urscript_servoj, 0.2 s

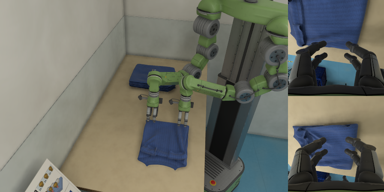R joints 5 -16 46 80 140 129 -87, 481 -208 116, 13 10 -99, -79 -59 -17, 49, tips 19 -32 146, 18 32 147, -18 32 146, -18 -33 146. L joints -48 -22 65 61 125 129 -144, 373 -63 116, 13 9 -99, -79 -59 -16, 49, tips 18 32 147, 18 -32 147, -18 -32 146, -18 32 147. Torso joints 775. Base. Camera 1266 576 1130, -53 -58 -61, -74 67 1
servoj([0.0936, -0.2836, 0.8102, 1.3985, 2.4422, 2.2576, -1.5135]) # right
rq_move(157) # right
set_thumb([0.019, -0.032, 0.146]) # right
set_index([0.018, 0.032, 0.147]) # right
set_middle([-0.018, 0.032, 0.146]) # right
set_ring([-0.018, -0.033, 0.146]) # right
servoj([-0.8300, -0.3781, 1.1298, 1.0599, 2.1742, 2.2434, -2.5069]) # left
rq_move(156) # left
set_thumb([0.018, 0.032, 0.147]) # left
set_index([0.018, -0.032, 0.147]) # left
set_middle([-0.018, -0.032, 0.146]) # left
set_ring([-0.018, 0.032, 0.147]) # left
set_torso([0.775])
set_base([0.000, 0.000, 0.0000])

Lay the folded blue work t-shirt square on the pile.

servoj([0.1663, -0.3823, 0.8353, 1.4681, 2.4460, 2.2667, -1.5891]) # right
set_index([0.018, 0.033, 0.147]) # right
set_ring([-0.018, -0.032, 0.146]) # right
servoj([-0.9314, -0.3782, 1.1121, 1.0692, 2.1569, 2.2555, -2.4152]) # left
rq_move(157) # left
set_index([0.018, -0.033, 0.146]) # left
set_middle([-0.018, -0.032, 0.147]) # left
set_base([0.000, 0.000, 0.0001])
